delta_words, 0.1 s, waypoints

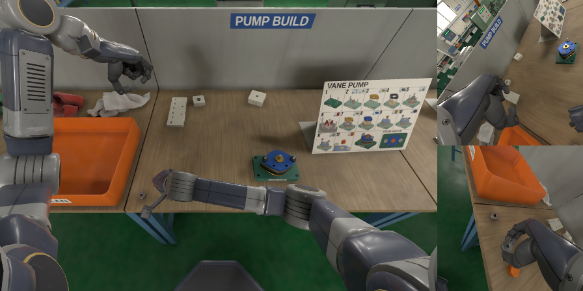R -182 660 279, 0 100 0, -71 0 70, 22, tips 16 28 124, 24 66 125, 7 64 125, -10 41 57, -21 41 52. L -217 324 434, 1 100 0, -64 1 -77, 17, tips 17 -24 107, 17 -70 108, 6 -44 75, -10 -40 66, -21 -39 59. Base. Head 0 53. Camera 706, 0 80 60, 100 0 0

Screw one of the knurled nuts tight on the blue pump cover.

R right 1 up 1 tipaway 0 close 14t501514496i499492498m500494497r499502499l500501499 L left 1 away 1 cw 1 close 1t500500500i500500500m500500500r500500499l500500499 B500500500 E502499
